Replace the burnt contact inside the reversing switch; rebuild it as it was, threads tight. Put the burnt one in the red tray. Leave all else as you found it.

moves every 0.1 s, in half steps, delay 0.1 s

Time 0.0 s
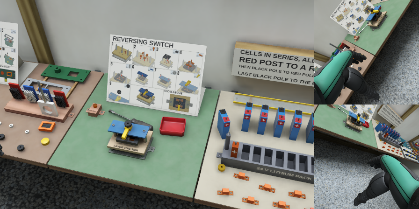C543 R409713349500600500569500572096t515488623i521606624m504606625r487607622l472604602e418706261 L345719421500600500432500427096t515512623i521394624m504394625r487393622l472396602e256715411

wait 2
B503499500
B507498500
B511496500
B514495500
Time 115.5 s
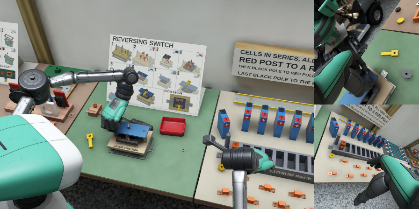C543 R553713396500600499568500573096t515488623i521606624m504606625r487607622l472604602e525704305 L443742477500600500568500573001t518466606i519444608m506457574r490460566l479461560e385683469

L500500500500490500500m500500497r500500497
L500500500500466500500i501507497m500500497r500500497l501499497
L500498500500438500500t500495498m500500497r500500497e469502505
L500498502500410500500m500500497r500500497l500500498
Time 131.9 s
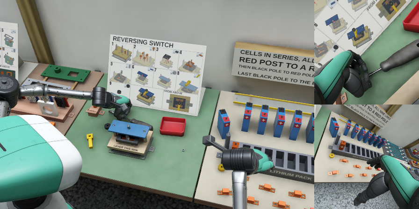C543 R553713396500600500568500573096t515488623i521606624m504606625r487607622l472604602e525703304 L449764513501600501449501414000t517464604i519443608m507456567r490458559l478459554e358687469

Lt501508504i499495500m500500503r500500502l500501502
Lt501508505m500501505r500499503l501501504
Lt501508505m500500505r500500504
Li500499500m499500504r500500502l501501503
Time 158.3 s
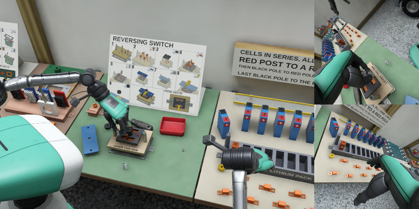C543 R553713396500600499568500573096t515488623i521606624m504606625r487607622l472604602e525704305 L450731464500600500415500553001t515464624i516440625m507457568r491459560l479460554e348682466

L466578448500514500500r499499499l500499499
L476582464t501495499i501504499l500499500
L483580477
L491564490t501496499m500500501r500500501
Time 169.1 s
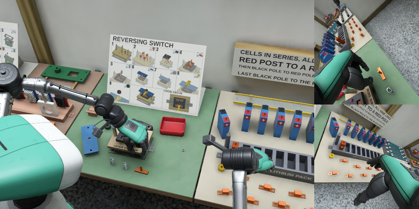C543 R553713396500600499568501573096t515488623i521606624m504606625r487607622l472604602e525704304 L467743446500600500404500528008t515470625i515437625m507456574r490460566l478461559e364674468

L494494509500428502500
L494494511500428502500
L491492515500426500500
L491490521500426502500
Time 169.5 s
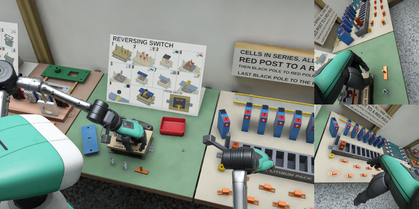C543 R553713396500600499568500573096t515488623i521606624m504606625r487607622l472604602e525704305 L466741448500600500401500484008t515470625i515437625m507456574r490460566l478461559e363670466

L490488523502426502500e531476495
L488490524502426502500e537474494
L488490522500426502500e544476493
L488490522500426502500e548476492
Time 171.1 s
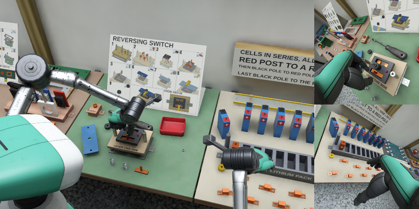C543 R553713396500600499568500573096t515488623i521606624m504606625r487607622l472604602e525704304 L458734464501600500562500422008t515470625i515437625m507456574r490460566l478461559e395661460

L492532513
L497522504
hold
hold
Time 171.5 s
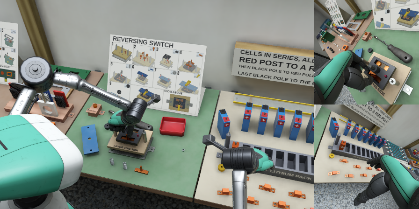C543 R553713397500600499568501573096t515488623i521606624m504606625r487607622l472604602e525704304 L456741468500600500570500428008t515470625i515437625m507456574r490460566l478461559e396664461

hold
hold
hold
L500508500
L500516500
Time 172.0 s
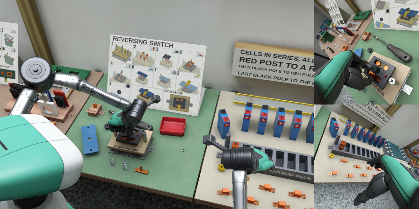C543 R553713396500600499568501573096t515488623i521606624m504606625r487607622l472604602e525704304 L456741468500600500569500428008t515470625i515437625m507456574r490460566l478461559e396664461

L500520500
L500516500
L500510500
hold
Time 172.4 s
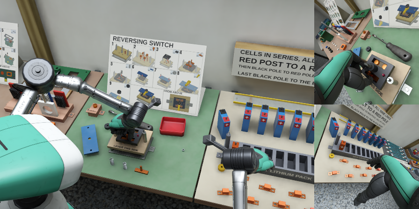C543 R553713396500600499568501573096t515488623i521606624m504606625r487607622l472604602e525704304 L457744468500600500569500428008t515470625i515437625m507456574r490460566l478461559e396666462

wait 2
Lt500494500i500504500
hold
L498500498t500494500i500505500
Lt500494500i500505500
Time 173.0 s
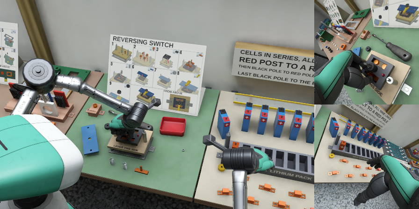C543 R553713396500600499568501573096t515488623i521606624m504606625r487607622l472604602e525704304 L457745468500600500569500428003t515466625i515440625m507456574r490460566l478461559e397666462

Lt500495500i500505500
Lt500499499i501505500
Lt501495498i501504498r500500499
Lt501490497i501508497m500500497r500500497l501500498
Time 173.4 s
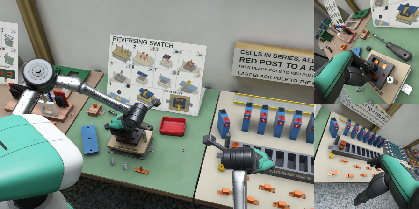C543 R553713396500600499568500573096t515488623i521606624m504606625r487607622l472604602e525704304 L456745467500600500569500428000t515463625i516443626m507456574r490460566l478461559e396666462

Lt501489497
Li502508497m500500497r500500497l501500497
L500496500m500500497r500500497
L500486500m500500497r500500497l500500498
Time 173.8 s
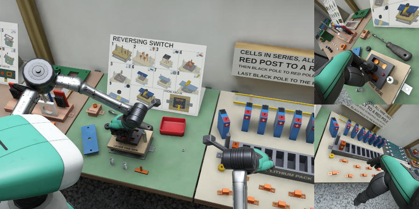C543 R553713396500600499568501573096t515488623i521606624m504606625r487607622l472604602e525704304 L456745468500600500569500428000t515461625i516443626m507456571r490460564l479461558e396666462

L500474500i501509497m500500497r500500497l500500498
L500464500e493480493
L502452500m500500497r500499497l500499498
L512432502
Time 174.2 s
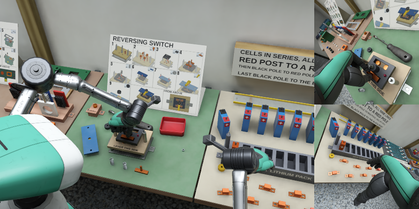C543 R553713396500600499568501573096t515488623i521606624m504606625r487607622l472604602e525704304 L456740468500600500569500428000t515461625i517443625m507456567r490460560l479460554e395664461

L528420503500502498500m500500497l500499498
L556440505500512500500r499499498l500499498
L580472507500526500500e553496476
L596510510500538500500m500499499r500499499l500499499e560510477
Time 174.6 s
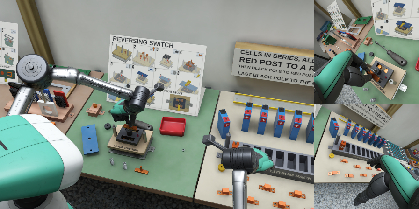C543 R553713396500600499568500573096t515488623i521606624m504606625r487607622l472604602e525704305 L462727468500600500567500426000t515461625i516443625m507456564r490459557l478459552e397660458

L598534510502546498500e557524483
L594552509502552498500r500498499e551530486
L590558509500550498500e550546492
L578566509500538498500e547560498
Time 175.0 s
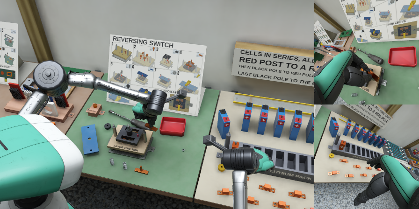C543 R553713396500600499568501573096t515488623i521606624m504606625r487607622l472604602e525704304 L482732470500600500542500409000t515461625i516443625m507455563r490458556l478458551e410664454

L566576507502522498500
L546580505502510498500
L528580503e527566498
L512566502
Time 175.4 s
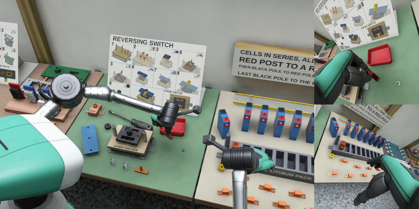C543 R553713397500600499568500573096t515488623i521606624m504606625r487607622l472604602e525704305 L495745471499600500525500403000t515461625i516443625m507455563r490457556l478458551e419676452

L502546500
L500528500
L498518500
L500508500
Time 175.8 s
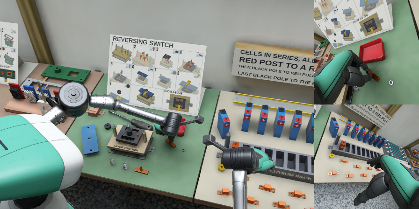C543 R553713397500600499568501573096t515488623i521606624m504606625r487607622l472604602e525704304 L497757472500600500525500403000t515461625i516443625m507455563r490457556l478458551e421684452

hold
hold
hold
Lt501496499i500504499
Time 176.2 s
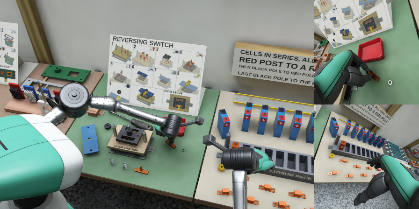C543 R553713396500600499568501573096t515488623i521606624m504606625r487607622l472604602e525704304 L497758472500600500525500403000t515461625i516444625m507455563r490457556l478458551e422684452

Lt500499500i500501500
Lt500501500i500499500
Lt500502500i500499500
Lt500502500i500498500
Lt500503500i500497500
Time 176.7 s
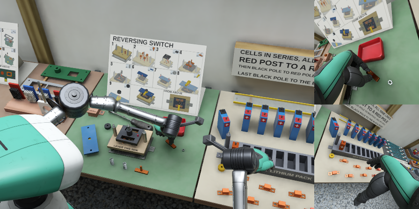C543 R553713396500600499568501573096t515488623i521606624m504606625r487607622l472604602e525704304 L497758472500600500525500403000t515464625i516442626m507455563r490457556l478458551e422684452

Lt500509500i499492500m500502503r500502504l501502502
Lt500513500i499488500m500502504l500501502
Li499491500m499501507r500502507l500502506
Ll500500504
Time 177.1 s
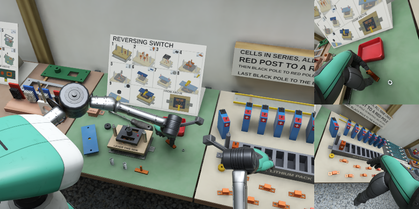C543 R553713396500600499568501573096t515488623i521606624m504606625r487607622l472604602e525704304 L497758472500600500525500403014t515474625i515432626m507457567r490459559l478459553e422684452

Lm500500503r500500504l500500502
Lm500500502r500500502l500500502
Lm500500502r500500502
Lm500500502
Lm500500502r500500501l501500501
L498498500
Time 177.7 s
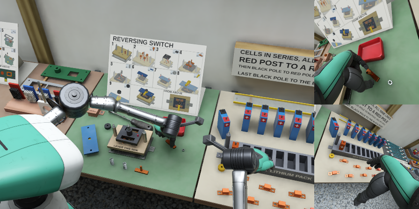C543 R553713396500600499568501573096t515488623i521606624m504606625r487607622l472604602e525704304 L497758472500600500525500403019t514478625i515429626m506457572r490459565l478460558e422684452

L498486500m500499502
L500468500l500501501
L496446499
L488426500
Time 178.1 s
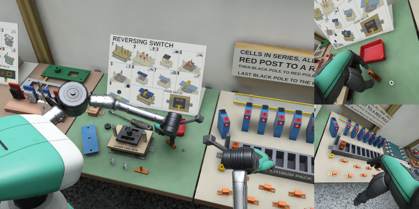C543 R553713396500600499568501573096t515488623i521606624m504606625r487607622l472604602e525704304 L497756472500600500525500403020t514478625i515429626m506457574r490459566l479461559e421683453

L473420502498506498500e461450518
L455430503497518495500e430444533
L441448502497536491500
L437468504496554487500
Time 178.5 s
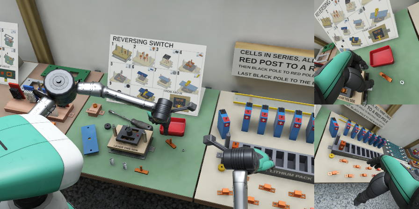C543 R553713396500600499568501573096t515488623i521606624m504606625r487607622l472604602e525703304 L491739472503600499516499401020t514478625i515429626m506457574r490459566l478461559e412673457

L430474505493566483500
L416474505491570480500
L408472503493572481500e316520525
L411474502495572481500e325534504
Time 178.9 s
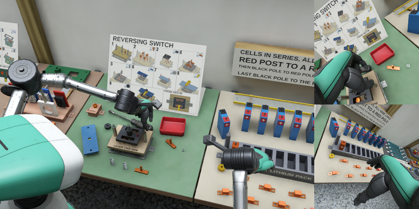C543 R553713397500600499568501573096t515488623i521606624m504606625r487607622l472604602e525704304 L475733473513599492470497405020t514478625i515429626m506457574r490459566l478461559e382671467

L420486503495562481500e346546489
L432506505494548485500
L451532504495532491500
L473556502
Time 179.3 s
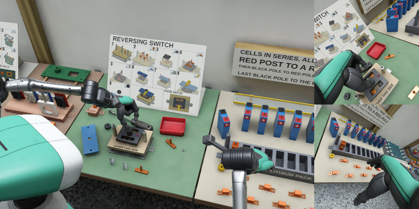C543 R553713396500600499568500573096t515488623i521606624m504606625r487607622l472604602e525704304 L460732474519597483434500425020t514478625i515429626m506457574r490459566l478461559e350679466

L490560500
L498546500500500500500
L500526500
L500510500
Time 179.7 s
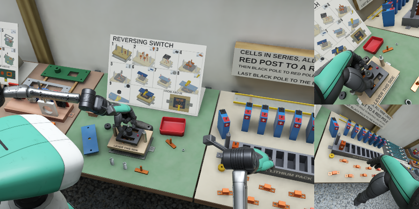C543 R553713396500600499568501573096t515488623i521606624m504606625r487607622l472604602e525704304 L458743474519596482431500427020t514478625i515429626m506457574r490459566l478461559e346685465

hold
hold
Lt501495500i500504500
L500500500t501493500i500507500
hold
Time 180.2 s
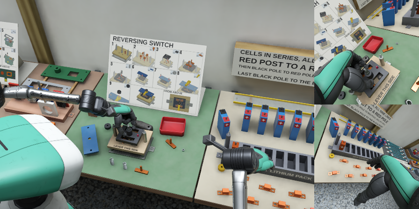C543 R553713396500600499568500573096t515488623i521606624m504606625r487607622l472604602e525704305 L458743474519596482431500427020t514477625i515429626m506457574r490459566l478461559e346685465

Lt500494500i500507500
Lt500495500i501507500
Lt500497500i501507500
Lt500495498i501506498
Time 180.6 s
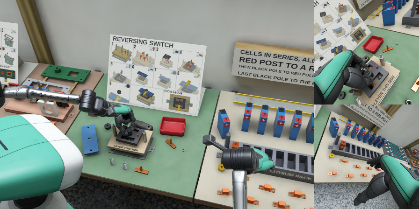C543 R553713396500600499568501573096t515488623i521606624m504606625r487607622l472604602e525704305 L458743474519596482431500427008t515470625i515437626m506456574r490459566l478461559e346685465

Lt501488496i502512495m500500497r500500498l501499498
Lt502481494i503517493r500500497
Li503518494m500500497l501500497
Lt501482494m500500497r500500497l500500498
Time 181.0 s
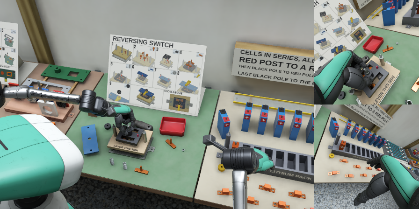C543 R553713396500600499568501573096t515488623i521606624m504606625r487607622l472604602e525704305 L458744474519596482431500427007t516469625i516439626m506456572r490459564l479460558e346685465

Lm500500497r500500497l500500498
Li502518493m500500497r500500497l500500498
hold
L500492500m500500497r500499497l501499498
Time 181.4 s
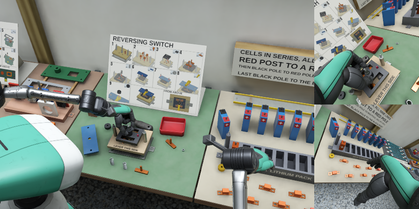C543 R553713396500600499568501573096t515488623i521606624m504606625r487607622l472604602e525704305 L458744474519596482431500427006t516468624i516439626m506456569r490460561l479460555e346685465

L500480500
L500470500m500500497r500499497l500499498
L500466500
L498466500t502482494m500500497r499499498l500499498e499488496
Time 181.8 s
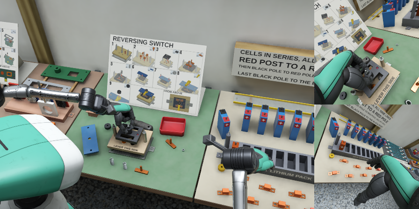C543 R553713396500600499568501573096t515488623i521606624m504606625r487607622l472604602e525704305 L458741474519596482431500427006t515469624i515439626m507456566r491459558l479460553e346684465

L500466500e496486497
L500468500e498490498
L500468500e500492498
L498468500e498492498
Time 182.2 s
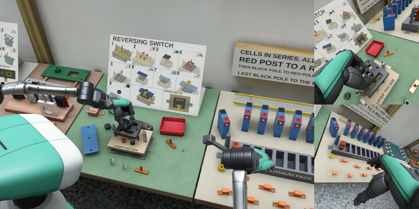C543 R553713396500600499568500573096t515488623i521606624m504606625r487607622l472604602e525703304 L458733474519596482431500427006t515469624i515439626m507456563r490458556l479458551e345682465

L500466500
L500464500
L502462498
L518466489500504500500
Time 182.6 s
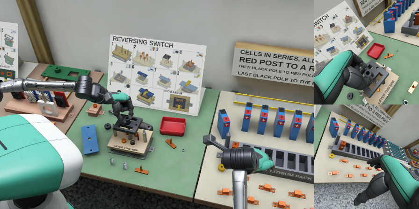C543 R553713396500600499568501573096t515488623i521606624m504606625r487607622l472604602e525703304 L458728474519596482431500427006t515469624i515439626m507456563r490458556l479458551e345681464

L543476473500508500500
L568494456500514502500e564468515
L583508449500516500500e581470515
L590520446500520500500e589476513
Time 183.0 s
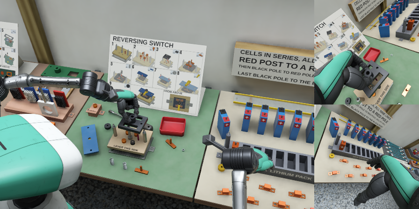C543 R553713396500600499568500573096t515488623i521606624m504606625r487607622l472604602e525704304 L463722471518596481429500430006t515469624i515439626m507456563r490458556l479458551e353676466

L590526444500522498500
L584538447500522498500
L575550453500518498500
L561564461500512500500
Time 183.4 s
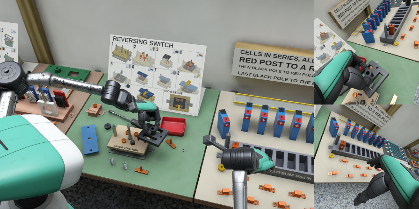C543 R553713396500600499568501573096t515488623i521606624m504606625r487607622l472604602e525704305 L482727459515597479419500441006t515469624i515439626m507456563r490458556l479458551e372673468

L545578471e559520500
L530586481500502498500e547524500
L516586490
L507576495
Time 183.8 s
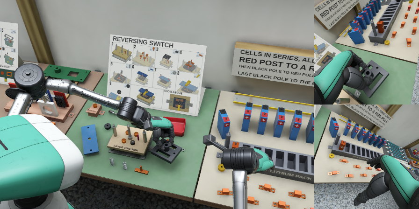C543 R553713396500600499568500573096t515488623i521606624m504606625r487607622l472604602e525704305 L495743451513597477415499448006t515469624i515439626m507456563r490458556l479458551e385677468

L502554500
L500534500
L498522500
L498512500
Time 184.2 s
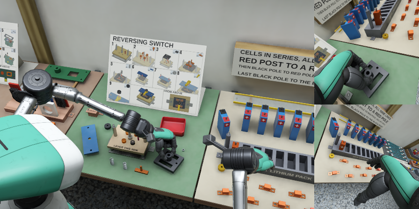C543 R553713397500600499568501573096t515488623i521606624m504606625r487607622l472604602e525704305 L496755451514596477415500448006t515469624i515439626m507456563r490458556l479458551e388683469

hold
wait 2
L500500500t501487496i502513496m500499500r500499500
Lt501495499i501505499
Lt500501500i500499500m500501500r500501500
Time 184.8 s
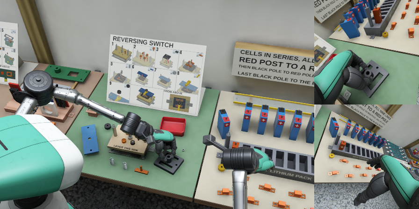C543 R553713396500600499568501573096t515488623i521606624m504606625r487607622l472604602e525704304 L496757451514596478415500448007t515469624i515439626m507455563r490457556l479458551e388684469

Lt500501500i500499500m500501500r500501500
Lt500502500i500498500
Lt500502500i500498500
Lt500505500i499494500m500500502r500500501l500501501
L498498500m500500504r500501504l501503503
Lt500502500m500500508l500502505
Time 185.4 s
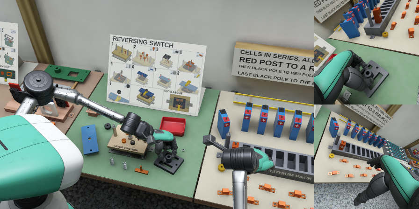C543 R553713396500600499568501573096t515488623i521606624m504606625r487607622l472604602e525704305 L496757451514596478415500448013t515473625i515435626m507456563r490458556l478459551e388684469

Lm499500508r500501507
Ll500500502
Lr500500504l501500502
Lm500500502r500500502
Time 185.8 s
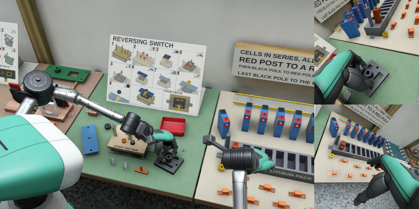C543 R553713396500600499568501573096t515488623i521606624m504606625r487607622l472604602e525704305 L495757451514596478415500448017t515475625i515430626m506457572r490460564l478461556e388684469

Lr500500502l500500502
L500496500l500500502
L500486500
L500474500
L500470498e496480497
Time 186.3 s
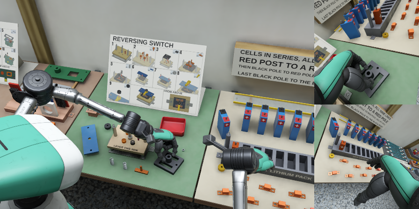C543 R553713396500600499568501573096t515488623i521606624m504606625r487607622l472604602e525704305 L496756451514596478415500448017t515475625i515430626m506457573r490460566l479461559e388684469

L500472498l500500501
L500484498
L500494500
hold
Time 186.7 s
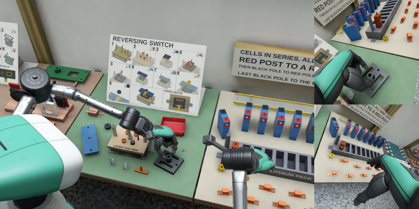C543 R553713396500600499568501573096t515488623i521606624m504606625r487607622l472604602e525704304 L495751450514596478415500448017t515475625i515430626m506457573r490460566l478461560e387681469

hold
hold
Lt500504501i501495501m500500505
Lt500515502i500483501m499496522
Lt500527500i506472500m498473543
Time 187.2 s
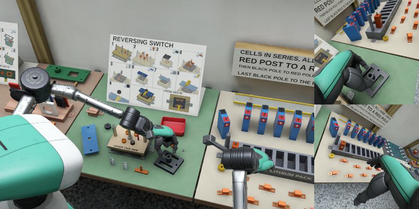C543 R553713396500600499568501573096t515488623i521606624m504606625r487607622l472604602e525704304 L496751451514596478415500448020t515477625i515427627m506457577r490460566l478461560e387681469

Lt500531498i506474498m498448544
Lt500523496i506482496m499448526
Li504491498m502462507
Lt500504499
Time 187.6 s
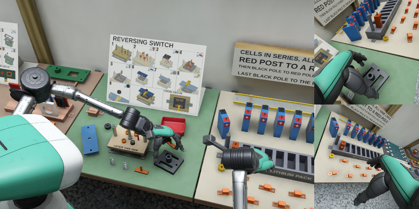C543 R553713396500600499568501573096t515488623i521606624m504606625r487607622l472604602e525704304 L496751451514596478415500448094t515510623i521397625m504405626r490460566l478461560e387681469

hold
Li501500500
hold
hold
L493480503t500498501i500507501m500503500
